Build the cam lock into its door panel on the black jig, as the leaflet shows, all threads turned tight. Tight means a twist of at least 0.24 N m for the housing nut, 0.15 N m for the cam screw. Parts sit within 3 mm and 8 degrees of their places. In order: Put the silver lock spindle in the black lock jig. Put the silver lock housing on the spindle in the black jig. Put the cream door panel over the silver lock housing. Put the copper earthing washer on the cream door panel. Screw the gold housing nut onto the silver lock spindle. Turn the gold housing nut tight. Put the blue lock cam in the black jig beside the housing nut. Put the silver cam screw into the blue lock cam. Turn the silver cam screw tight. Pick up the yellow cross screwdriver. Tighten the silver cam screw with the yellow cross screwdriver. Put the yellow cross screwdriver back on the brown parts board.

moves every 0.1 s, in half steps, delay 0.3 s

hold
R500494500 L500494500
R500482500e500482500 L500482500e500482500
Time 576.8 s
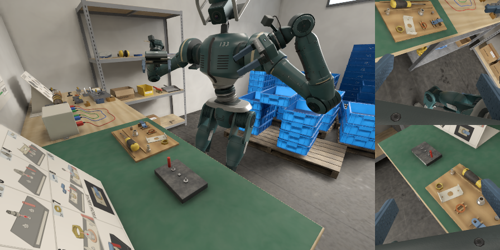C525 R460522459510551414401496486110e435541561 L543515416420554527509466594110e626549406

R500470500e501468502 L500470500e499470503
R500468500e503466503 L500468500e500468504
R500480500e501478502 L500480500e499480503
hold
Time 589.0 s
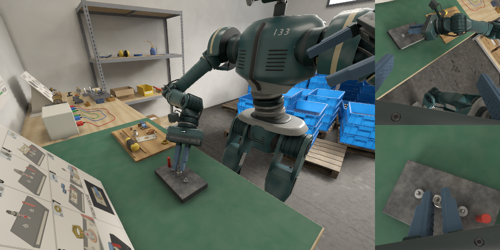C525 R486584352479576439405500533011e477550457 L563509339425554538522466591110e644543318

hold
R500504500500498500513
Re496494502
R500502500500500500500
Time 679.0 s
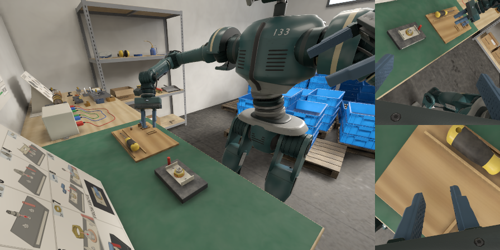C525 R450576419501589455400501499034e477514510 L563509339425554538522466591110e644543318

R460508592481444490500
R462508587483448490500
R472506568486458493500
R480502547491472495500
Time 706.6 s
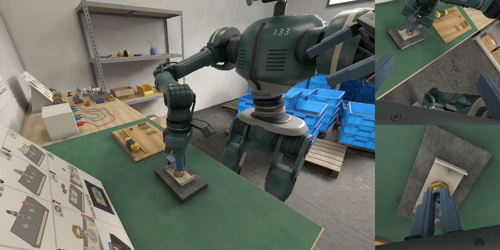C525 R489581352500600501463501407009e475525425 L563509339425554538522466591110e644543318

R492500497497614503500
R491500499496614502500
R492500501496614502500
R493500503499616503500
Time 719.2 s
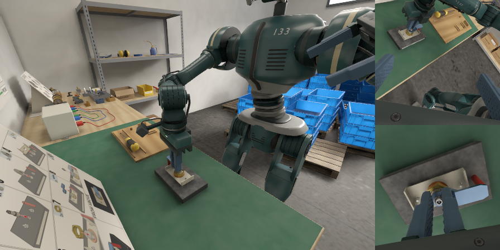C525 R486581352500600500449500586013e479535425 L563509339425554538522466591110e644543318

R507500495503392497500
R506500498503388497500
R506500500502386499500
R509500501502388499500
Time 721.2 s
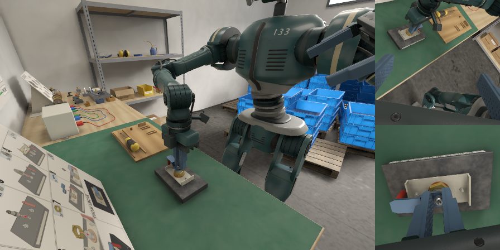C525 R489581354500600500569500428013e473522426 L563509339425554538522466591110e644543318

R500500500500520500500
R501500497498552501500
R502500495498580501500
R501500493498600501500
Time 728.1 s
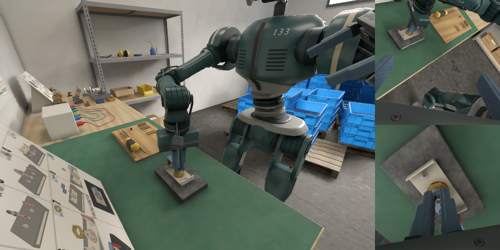C525 R488581351500600500402500482009e477529424 L563509339425554538522466591110e644543318

R495500504497598503500
R497500503499574503500
R498500501500546500500
R498500501500520500500
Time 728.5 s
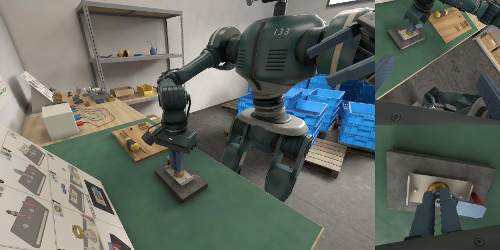C525 R486581352500600500424500565009e478533425 L563509339425554538522466591110e644543318

hold
hold
R500500500500500500510
R500500500500500500504
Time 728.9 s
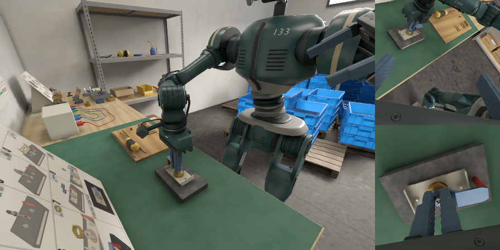C525 R486581352500600500446500584009e479534425 L563509339425554538522466591110e644543318

hold
hold
R500500500500494500500
R501498497500466500500
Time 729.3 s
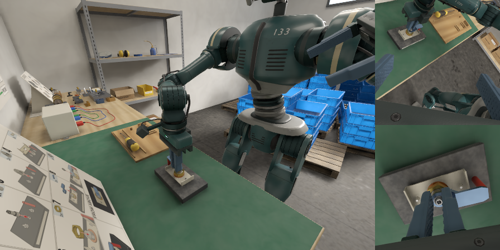C525 R486581352500600500446500584013e479534425 L563509339425554538522466591110e644543318

R503498497502434499500e498492496
R505498496502410499500
R507500495502398499500
R506500498501392497500
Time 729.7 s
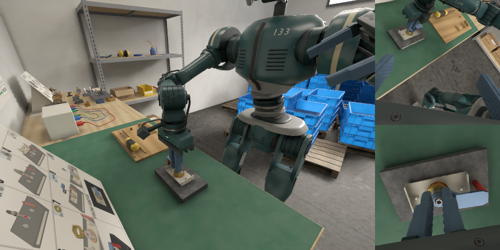C525 R486581352500600500433500574013e478534425 L563509339425554538522466591110e644543318

R506500500503390497500
R506500500502390499500
R507500501502390499500e496490500
R506500504501390497500
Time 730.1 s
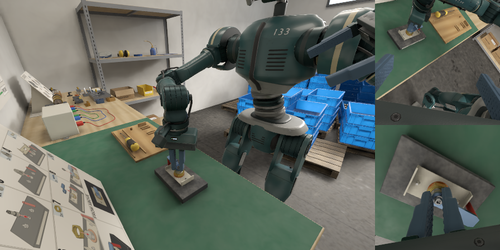C525 R487581351500600500400500498013e477529424 L563509339425554538522466591110e644543318

R506500504503390497500
R504500505504390498500
R504500505502390499500
R503500507502390499500
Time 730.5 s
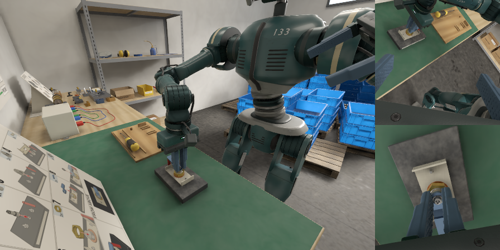C525 R488581351500600500425500434013e476527425 L563509339425554538522466591110e644543318

R501500508504392498500
R499500507503392497500e494492507
R499502507503394497500
R499504507501414497500
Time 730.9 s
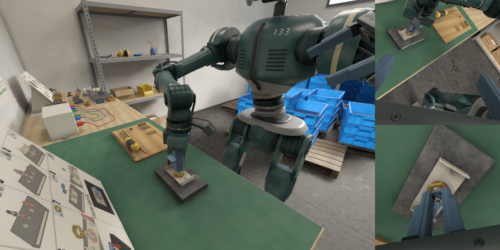C525 R489581353500600500505500400013e474523425 L563509339425554538522466591110e644543318

R499502503500440500500
R498500501500468500500
R500500500500490500487
hold
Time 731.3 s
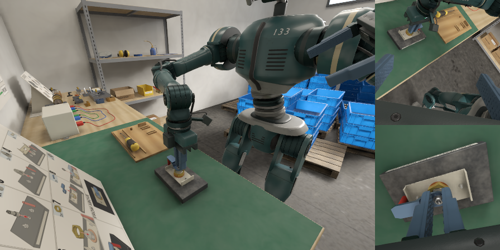C525 R489581354500600500562500422013e473522426 L563509339425554538522466591110e644543318

hold
hold
R500500500500506500500
R501500497500532500500
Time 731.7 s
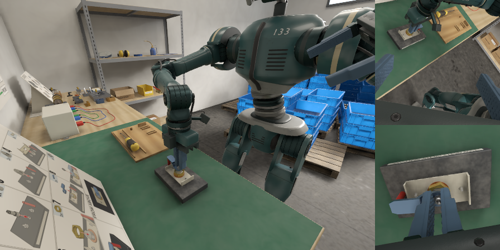C525 R489581354500600500566500425010e473522426 L563509339425554538522466591110e644543318

R503500497500564500500
R502500495499590503500
R501500493499602503500
R501500491496608502500
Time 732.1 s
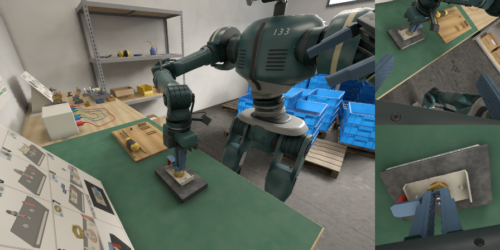C525 R489581354500600500547500412010e473522426 L563509339425554538522466591110e644543318

R499500492496610502500
R497500493496610502500
R497500493496610502500e508520499
R495500493497608503500
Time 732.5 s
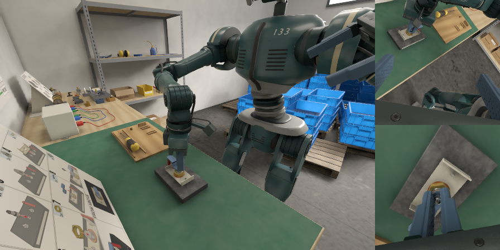C525 R489581353500600500482500402010e474524425 L563509339425554538522466591110e644543318

R493500494497608503500
R493500494496608502500
R492500497496608502500
R491500499496610502500
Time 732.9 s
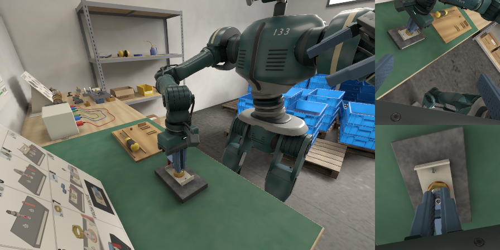C525 R488581351500600501412500453009e476528424 L563509339425554538522466591110e644543318

R492500501497610503500
R492500501499608503500
R494500502498604501500
R494500502498586501500
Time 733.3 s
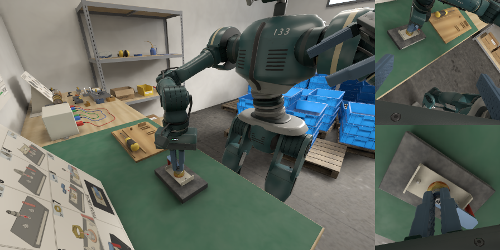C525 R487581351500600500405500531009e477531425 L563509339425554538522466591110e644543318

R496500502499560503500
R498500501499532503500
hold
hold
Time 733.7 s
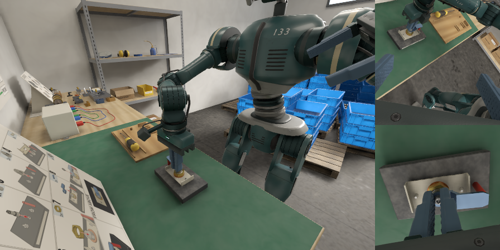C525 R486581352501600500437500578009e478533425 L563509339425554538522466591110e644543318

R500500500500500500510
R500500500500500500504
hold
hold
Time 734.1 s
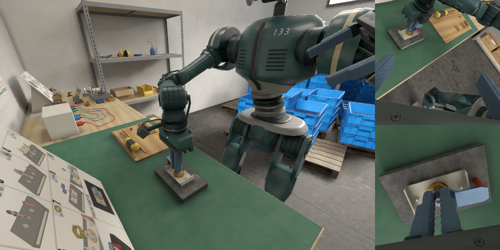C525 R486581352500600500444500583009e478534426 L563509339425554538522466591110e644543318

R500500500500494500500
R501500497502466499500e502500499
R503498497502434499500
R505498496502410499500
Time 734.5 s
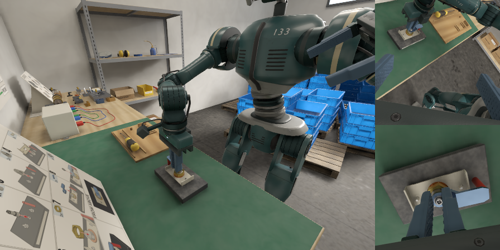C525 R486581352500600500444500583013e478534425 L563509339425554538522466591110e644543318

R505498496501400497500
R506500498501394497500
R506500500502392499500
R507500501502392499500
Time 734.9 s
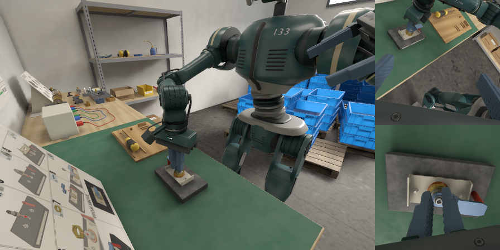C525 R486581351500600500411500545013e478532425 L563509339425554538522466591110e644543318

R507500501504392498500e496490502
R505500502504392498500
R506500504503390497500
R505500507501392497500
